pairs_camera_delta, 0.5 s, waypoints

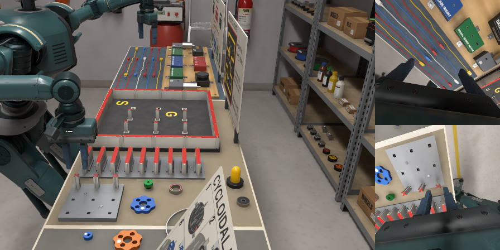R -283 99 939, -2 89 45, -100 -1 -2, 29. L -187 -406 1724, -3 89 45, 59 38 -72, 110. Base. Camera 1448, 3 -89 -45

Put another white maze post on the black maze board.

R: position x=-4 y=+9 z=-2 rotation rx=-0.2 ry=+0.0 rz=+0.2 | L: position x=+0 y=+0 z=+0
